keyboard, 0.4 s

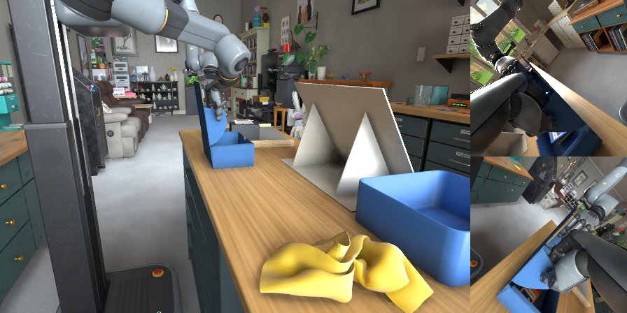R -57 126 911, 2 97 22, -39 -20 90, 0, tips 17 37 123, 24 51 124, 6 49 124, -13 48 120. L -99 126 1089, 10 98 -18, 2 18 98, 3, tips 16 -34 124, 24 -55 124, 6 -53 125, -14 -43 56. Base. Camera 1096, 0 27 96, 100 1 0

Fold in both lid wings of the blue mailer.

R> d1 r1 s5 i1 e8 L> r15 w4 k1 q8 z32 thumb 1 20 -1 index 2 -17 1 middle 0 -20 0 ring 0 3 7
